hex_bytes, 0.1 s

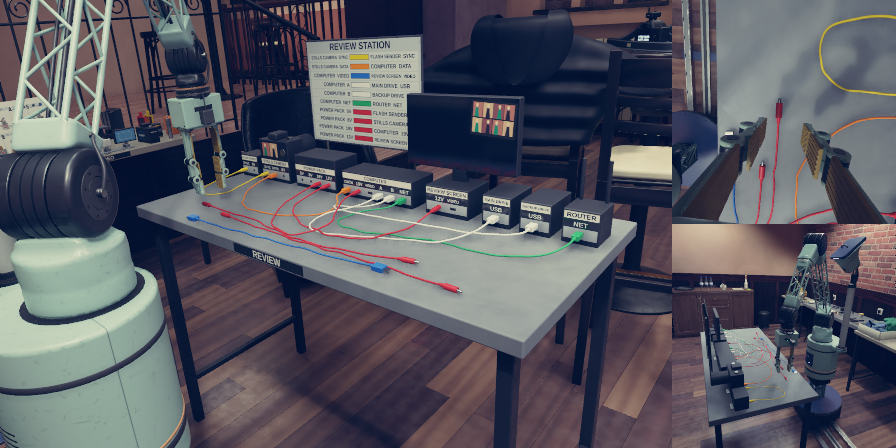R -385 393 1428, 2 100 0, 72 -2 69, 56. Base. Camera 466, -3 36 93, 100 8 0

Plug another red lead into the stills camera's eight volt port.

8347E28038067F67C0AED800800800
